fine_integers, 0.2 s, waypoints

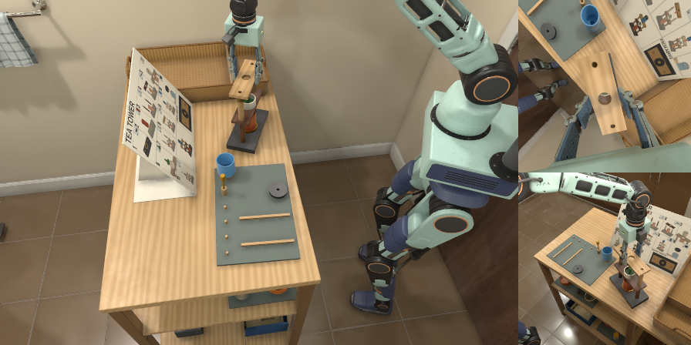R 640 -28 248, 0 -1 -100, 100 6 0, 57. Base. Camera 308 851 969, 19 -58 -79, -95 -31 0
63966,-2768,24808,21468,22878,-53,5721,0,0,0

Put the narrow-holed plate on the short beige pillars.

63964,-2768,24609,21470,22876,-51,5149,-4,-1,0
